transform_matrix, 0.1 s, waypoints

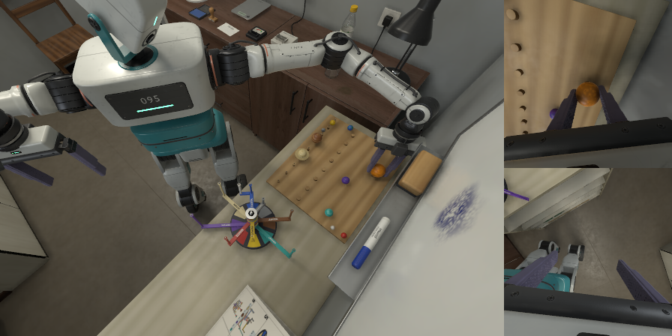R 283 -233 275, 0 0 -100, 0 -100 0, 128. L 353 681 47, 18 -11 -98, 53 85 0, 46. Base. Camera 636 200 785, -47 5 -88, 19 98 -5
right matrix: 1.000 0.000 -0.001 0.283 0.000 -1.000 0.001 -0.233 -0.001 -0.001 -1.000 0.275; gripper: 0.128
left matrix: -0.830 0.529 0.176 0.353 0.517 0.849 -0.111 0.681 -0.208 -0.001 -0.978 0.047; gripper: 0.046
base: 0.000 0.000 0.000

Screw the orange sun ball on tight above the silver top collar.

right matrix: 1.000 0.000 0.000 0.283 0.000 -1.000 0.001 -0.234 0.000 -0.001 -1.000 0.275
left matrix: -0.830 0.527 0.181 0.352 0.516 0.850 -0.107 0.681 -0.211 0.005 -0.978 0.055; gripper: 0.037
